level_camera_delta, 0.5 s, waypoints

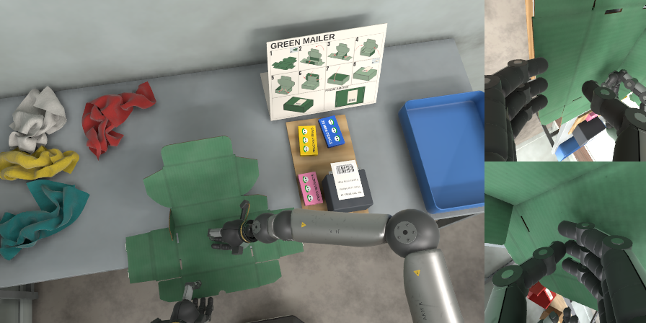R -71 1259 184, -60 80 1, 79 59 -14, 0, tips 0 -8 144, 23 2 146, 0 6 147, -23 2 146. L -113 1247 27, 24 78 58, -22 -54 81, 36, tips 0 27 145, 23 -26 146, 0 -26 147, -23 -26 147. Base. Camera 1302, 0 95 32, 100 0 0

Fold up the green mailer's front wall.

R496501501515463504501t500501500i500500500m500496498r500500501 L531508484512513518501t500500500i500500500m500500500r500500500 B500500500
